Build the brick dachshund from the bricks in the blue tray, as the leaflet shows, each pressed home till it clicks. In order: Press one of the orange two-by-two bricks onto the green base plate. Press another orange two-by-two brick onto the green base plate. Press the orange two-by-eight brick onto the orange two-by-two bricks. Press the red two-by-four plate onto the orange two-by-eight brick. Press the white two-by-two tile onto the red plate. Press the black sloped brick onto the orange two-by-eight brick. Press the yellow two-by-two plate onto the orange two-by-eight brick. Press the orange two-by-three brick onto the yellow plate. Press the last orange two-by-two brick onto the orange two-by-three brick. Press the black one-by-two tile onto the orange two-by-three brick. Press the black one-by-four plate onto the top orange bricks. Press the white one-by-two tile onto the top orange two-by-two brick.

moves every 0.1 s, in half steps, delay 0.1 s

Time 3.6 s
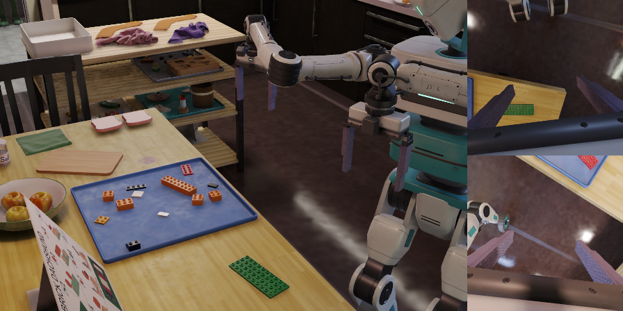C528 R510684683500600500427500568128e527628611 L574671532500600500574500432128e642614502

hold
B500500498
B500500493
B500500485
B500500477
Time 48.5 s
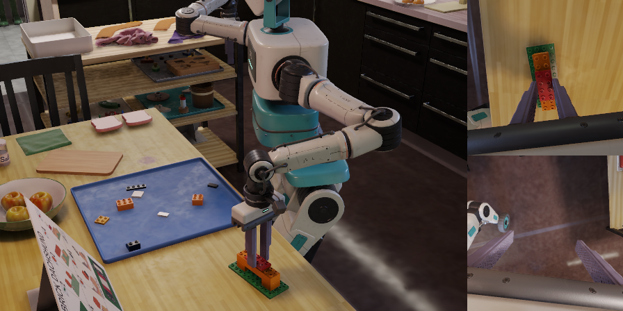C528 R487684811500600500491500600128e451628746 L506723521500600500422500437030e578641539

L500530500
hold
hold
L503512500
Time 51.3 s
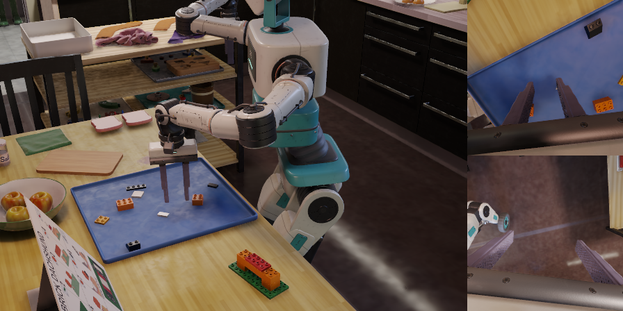C528 R486684811500600500491500600128e451628746 L447714586501600500401501488045e500635534

L427504582501522502500e410500557
L426504580501522502500e415502563
L426502580501522502500e420498572
L428506579501520502500
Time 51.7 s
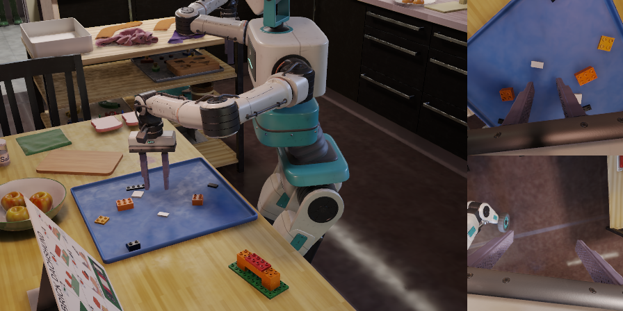C528 R486684811500600500491500600128e451628746 L433715601501600500400501503045e484635545

L429512578500518503500
L437524568500514503500
L451540554501508502500
L470540533
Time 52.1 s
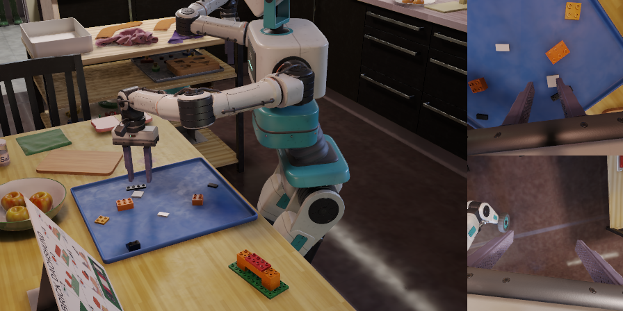C528 R486684811500600500491500600128e451629746 L418719617501600500401501515045e470637562

L487532513
L496518501
L500508497498500501500
hold
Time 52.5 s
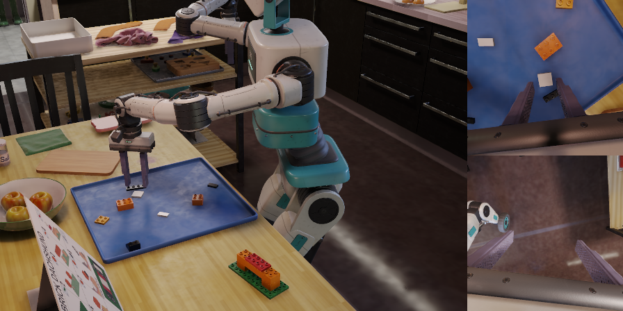C528 R486684811500600500491500600128e451629746 L415725620500600500401500516045e466641567

hold
L499506498
L499516498
L497530500
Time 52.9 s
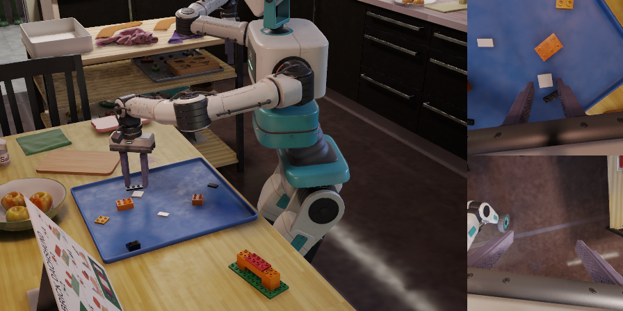C528 R486684811500600500491500600128e451629746 L415726620500600500401500516045e466642567

L498538501
L500532500
L500520500
L500510500
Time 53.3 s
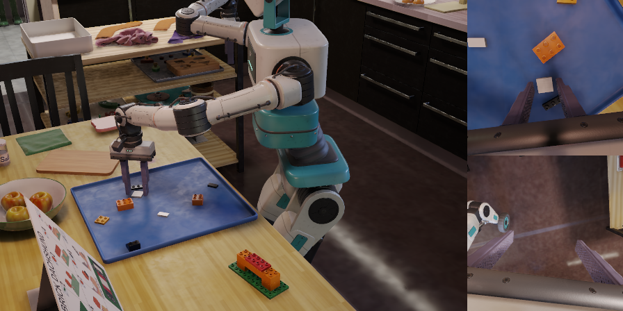C528 R486684811500600500491500600128e451629746 L415733620500600500401500516045e466646569

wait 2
L500498500500500500460
L500498500500500500460
L500500500500500500460
hold
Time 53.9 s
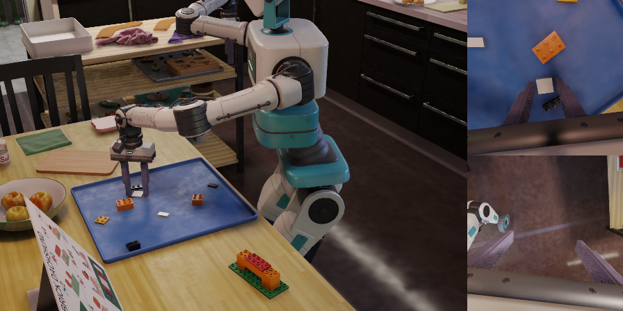C528 R486684811500600500491500600128e451629746 L415733620500600500401500516033e466646569

L500500500500500500467
hold
L500494500
L500482500e502486496
L503462495e504476489
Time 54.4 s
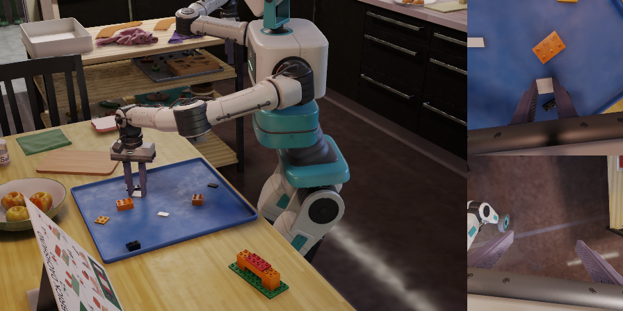C528 R486684811500600500491500600128e451629746 L415733620500600500401500516030e466646569

L509442489e507468481
L527438473502496499500e519462461
L547448447502492499500e538466434
L563466432500488500500
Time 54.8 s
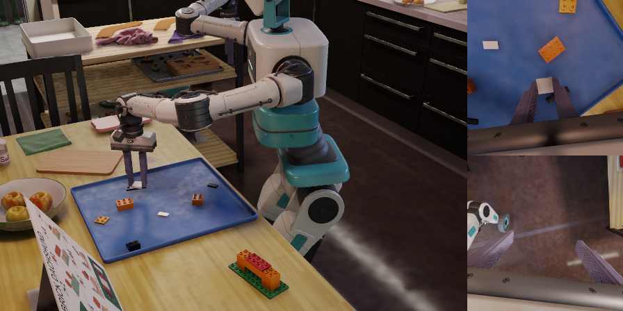C528 R486684811500600500491500600128e451628746 L418722617500600500401500515030e468639563

L568480425499484498500
L571490422500482497500
L571492422500480497500
L569494421499478498500
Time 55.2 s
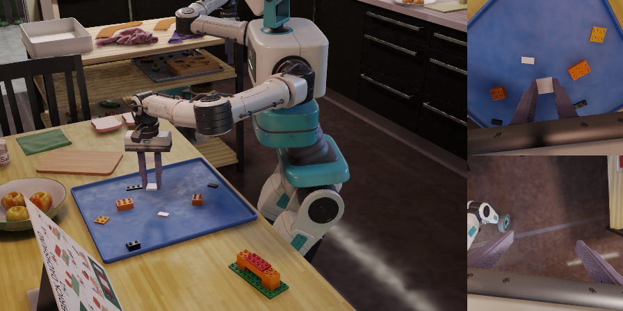C528 R486684811500600500491500600128e451628746 L434716599499600501400499502030e487636542

L568494422499478498500
L569492424500478497500
L571492422500480497500
L571492422499480498500
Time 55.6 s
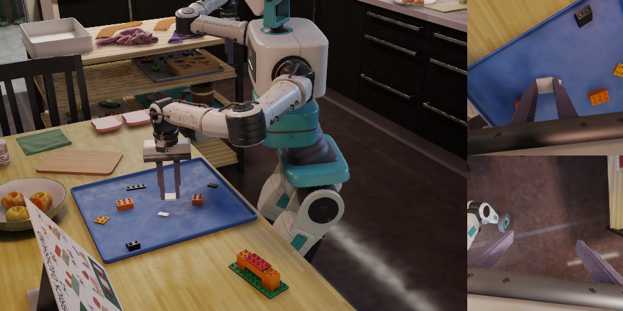C528 R486684811500600500491500600128e451628746 L448715584499600500401500487030e502636533

L569492424499478498500
L569492424499478498500
L568494422499480498500
L569494421499480498500
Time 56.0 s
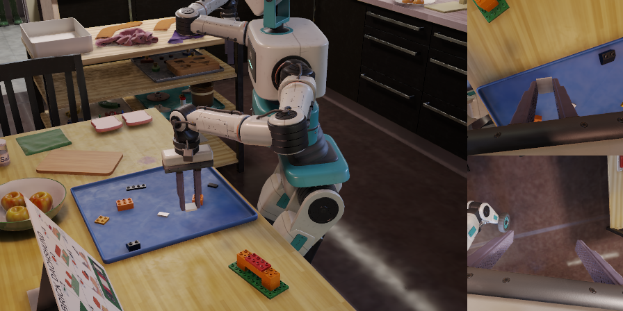C528 R486684811500600500491500600128e451628746 L465713565500600500405500469030e532637526

L571492422500480500500
L569492424500478500500e607514515
L569492424499478498500e598518520
L569492424499480498500e587516526
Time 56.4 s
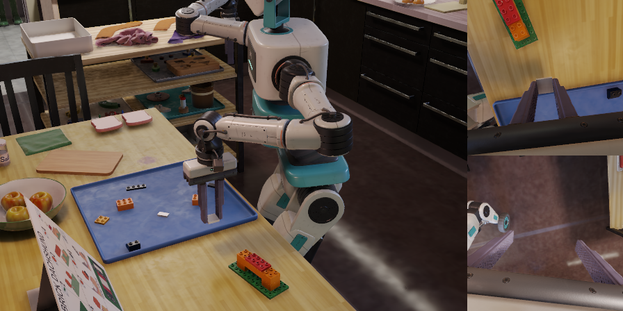C528 R487684811500600500491500600128e451628746 L479711550499600500410499456030e551639527

L571494422499480498500e583512530
L569498421499480498500
L571500422499482498500
L562514430499486498500
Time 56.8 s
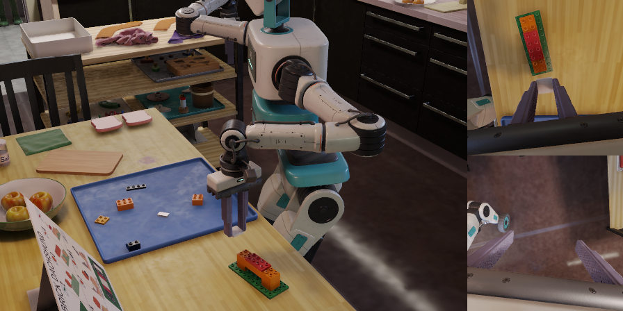C528 R487684811500600500491500600128e451628746 L496710531500600500419500441030e573642536

L550536445499492498500e536506522
L532544463
L513536484
L502522496
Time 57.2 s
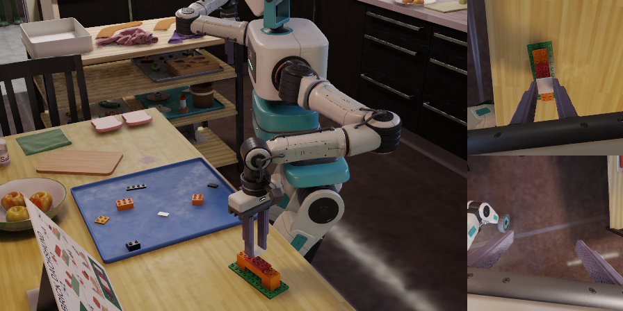C528 R486684811500600500491500600128e451628746 L505716521500600500422500437030e578643539

hold
L500502500
hold
hold
L503502503
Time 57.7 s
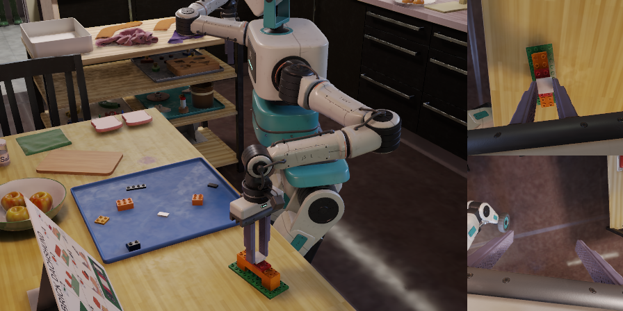C528 R486684811500600500491500600128e451628746 L506719521500600500422500437030e578643539

L504506505
L504510502
L500512500
L499516498
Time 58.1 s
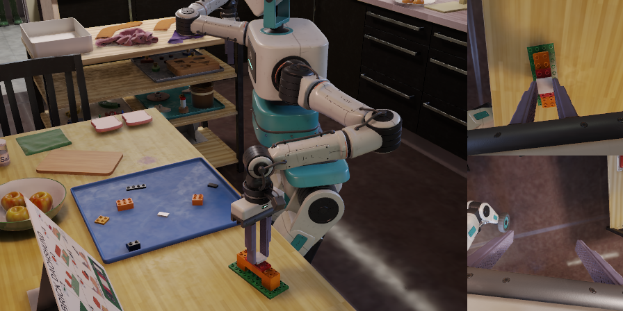C528 R486684811500600500491500600128e451628746 L506720521500600500422500437030e578643539

L500518500
hold
hold
L502506499
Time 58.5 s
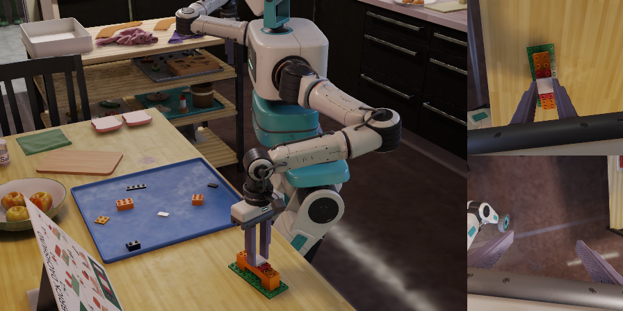C528 R487684811500600500491500600128e451628746 L506722521500600499422500437030e578642539

L502502499502498499515
L502500499
L501500502500500500500
hold
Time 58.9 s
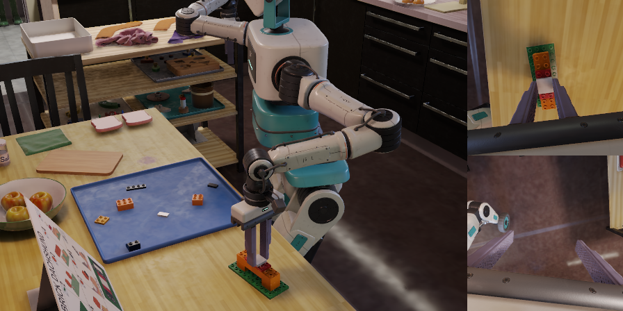C528 R486684811500600500491500600128e451628746 L506722521500600500423500437032e578642539

L500500500
hold
L499498498
L498486501e501506502
L494474502e500504500
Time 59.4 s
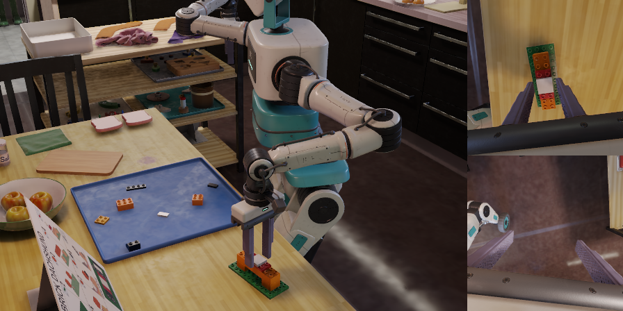C528 R486684811500600500491500600128e451628746 L506721521500600500422500437045e578642539

L472460510e483500489
L446456522502502499500e457500473
L421468530500504500500
L406488534500504500500
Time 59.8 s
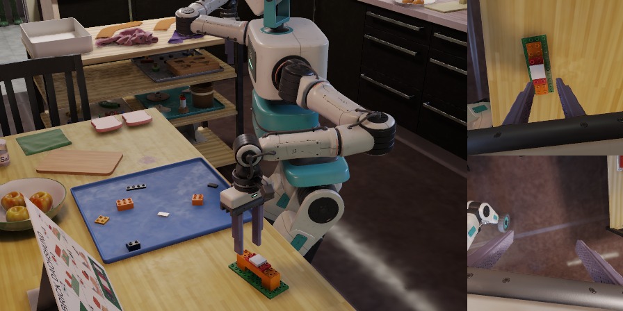C528 R487684811500600500491500600128e451628746 L498713524500600500422500438045e574643536

L397500539500504500500
L396504538500506500500
L396506538501506502500
L399506538501506502500
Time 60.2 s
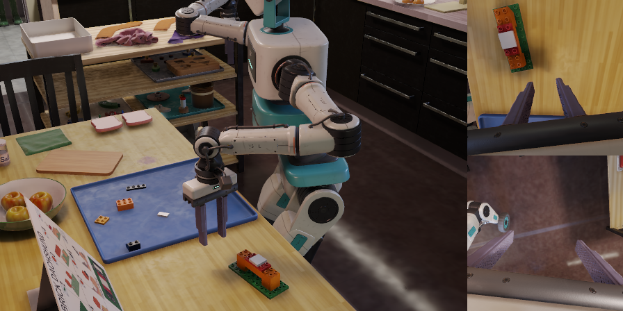C528 R486684811500600500491500600128e451628746 L475713532500600500419500441045e553639528

L399506538500506500500
L397506539498506501500
L397506539500506503500
Re500502500 L399504538501504502500e396488519
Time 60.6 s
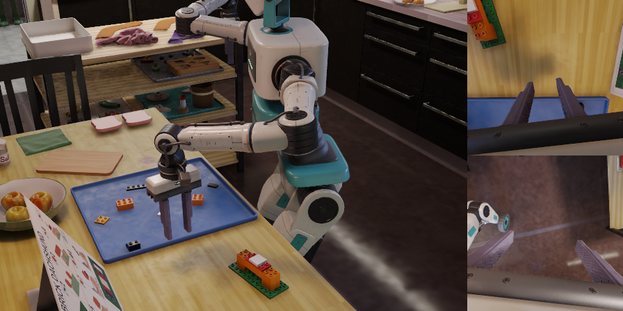C528 R486684811500600500491500600128e451628746 L453714541501600500417500444045e528637526

L399508538501504502500
L399512535498506501500
L412528532
L428542526500502503500
